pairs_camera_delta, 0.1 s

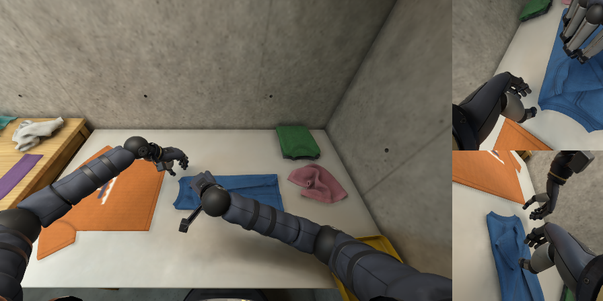R -74 152 645, 16 42 89, -67 -62 41, 34, tips 15 22 124, 21 71 126, 4 71 125, -12 72 122, -28 73 109. L -198 82 736, 0 70 71, -70 51 -51, 34, tips 15 -22 124, 21 -71 125, 4 -71 126, -12 -72 122, -28 -74 109. Base. Head 0 49. Camera 676, 0 -66 -75

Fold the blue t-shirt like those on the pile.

R: position x=-31 y=+12 z=+7 rotation rx=-0.2 ry=+1.3 rz=+2.8 grip=-1 thumb thumb_x=+0 thumb_y=+0 thumb_z=+0 index index_x=+0 index_y=+0 index_z=+0 middle middle_x=+0 middle_y=+0 middle_z=+0 ring ring_x=+0 ring_y=+0 ring_z=+0 little little_x=+0 little_y=+0 little_z=+0 | L: position x=-1 y=+2 z=+7 rotation rx=-0.4 ry=+0.4 rz=+0.5 grip=+1 thumb thumb_x=+0 thumb_y=+0 thumb_z=+0 index index_x=+0 index_y=-1 index_z=+0 middle middle_x=+0 middle_y=+0 middle_z=+0 ring ring_x=+0 ring_y=+0 ring_z=+0 little little_x=+0 little_y=+0 little_z=+0 | base forward=+0 left=+0 turn_left=+0.0
